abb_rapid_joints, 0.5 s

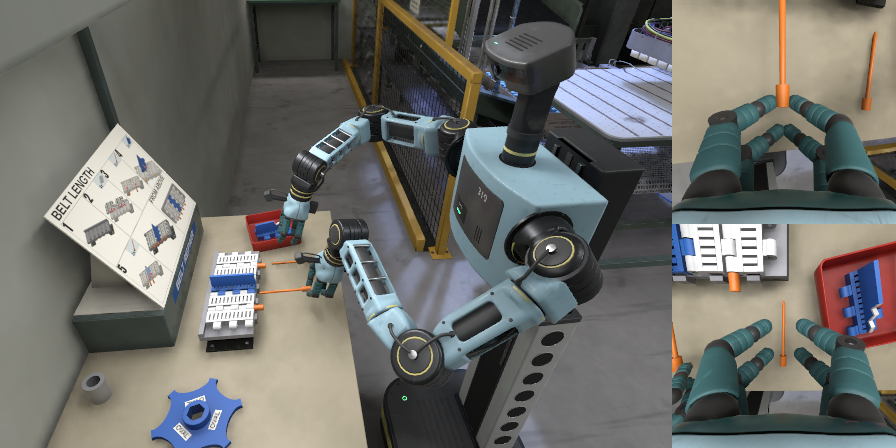R joints 78 58 -84 110 -112 78 -35, 517 -235 105, 31 -1 -95, -3 -100 0, 24, tips 18 -20 131, 19 20 131, -19 20 131, -19 -20 131. L joints 52 12 -70 101 -141 89 -15, 451 -68 58, 32 -21 -92, -4 -98 21, 9, tips 19 11 131, 19 -14 131, -19 -6 130, -19 6 130. Torso joints 722. Base. Camera 504 678 816, -11 -80 -60, -99 13 1
T_ROB_R: MoveAbsJ [77.7,57.9,-83.5,110.2,-112.4,78.2,-34.8], vmax, fine, tool0;
T_ROB_R: g_MoveTo 23.9;
T_ROB_R: Set_thumb [18.4,-19.8,131.0];
T_ROB_R: Set_index [18.6,20.2,131.4];
T_ROB_R: Set_middle [-18.6,19.8,131.1];
T_ROB_R: Set_ring [-18.6,-20.0,130.9];
T_ROB_L: MoveAbsJ [52.0,11.6,-70.0,100.8,-141.1,88.6,-14.7], vmax, fine, tool0;
T_ROB_L: g_MoveTo 9.3;
T_ROB_L: Set_thumb [18.6,11.2,131.3];
T_ROB_L: Set_index [18.6,-14.3,130.8];
T_ROB_L: Set_middle [-18.6,-6.1,130.0];
T_ROB_L: Set_ring [-18.6,6.1,130.0];
Set_torso [721.7];
Set_base [0.0,0.0,0.0];

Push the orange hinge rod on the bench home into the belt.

T_ROB_R: MoveAbsJ [76.8,58.5,-83.9,111.8,-109.3,80.6,-33.9], vmax, fine, tool0;
T_ROB_R: g_MoveTo 23.7;
T_ROB_R: Set_index [18.6,20.1,131.5];
T_ROB_R: Set_middle [-18.6,20.2,130.4];
T_ROB_R: Set_ring [-18.6,-20.0,131.3];
T_ROB_L: MoveAbsJ [53.1,11.1,-70.1,97.2,-141.7,85.9,-16.6], vmax, fine, tool0;
T_ROB_L: g_MoveTo 0.0;
T_ROB_L: Set_thumb [18.6,5.6,129.3];
T_ROB_L: Set_index [18.6,-4.8,127.1];
T_ROB_L: Set_middle [-18.6,-0.2,127.2];
T_ROB_L: Set_ring [-18.6,0.2,127.2];
